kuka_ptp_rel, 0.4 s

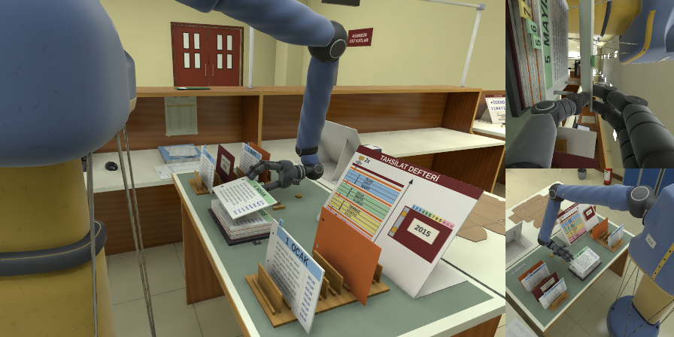R joints 68 62 -137 72 -53 97 -31, 395 -520 923, -27 96 -1, -1 0 100, 0, tips 0 -10 175, 15 10 177, -15 11 178. Torso joints 923. Base. Camera -664 -378 1333, 94 -12 -33, -12 -99 3

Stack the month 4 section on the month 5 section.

PTP_REL {A1 -2.88, A2 -1.43, A3 1.25, A4 -2.38, A5 1.21, A6 0.66, A7 0.03}
SET_middle({middle_x 0.0, middle_y -0.6, middle_z -1.6})
